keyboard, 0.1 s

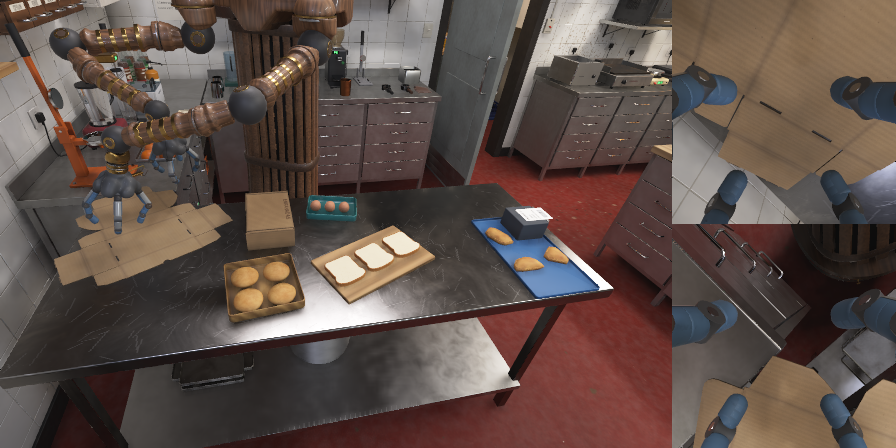R -630 735 1358, -5 95 30, 15 31 -94, 109, tips 0 -64 179, 65 0 179, 0 64 179, -64 0 179. L -706 739 998, -23 97 -11, 87 26 41, 109, tips 0 64 179, 64 0 179, 0 -65 179, -65 0 178. Base. Camera 1723, 2 59 81, 100 -4 0

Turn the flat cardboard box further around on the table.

R> d1 L> d1 B -3 6 0.1
